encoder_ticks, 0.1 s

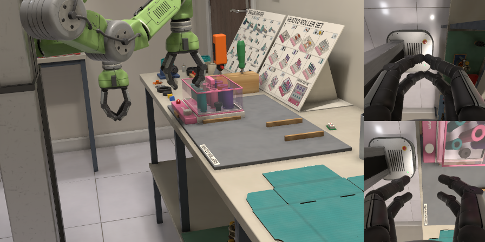R joints -43 -36 88 61 59 -147 102, 338 45 928, 1 1 -100, 100 0 1, 50, tips 18 -33 146, 18 33 146, -18 33 146, -18 -33 146. L joints -14 -61 15 140 141 116 -27, 142 183 816, 0 0 -100, 100 -3 0, 0, tips 18 5 146, 18 -8 146, -18 -6 146, -18 7 146. Torso joints 718. Base. Camera 51 -1343 1245, 18 94 -29, 98 -21 -6
1558,1633,3052,2745,2722,379,3211,50,18,-33,146,18,33,146,-18,33,146,-18,-33,146,1892,1356,2216,3646,3655,3370,1742,0,18,5,146,18,-8,146,-18,-6,146,-18,7,146,718,0,0,2048

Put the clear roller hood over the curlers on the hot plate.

1576,1477,3060,2894,2745,350,3217,50,18,-33,146,18,33,146,-18,33,146,-18,-33,146,1891,1351,2224,3639,3657,3365,1746,0,18,3,145,18,-4,145,-18,-3,144,-18,3,145,719,0,0,2048
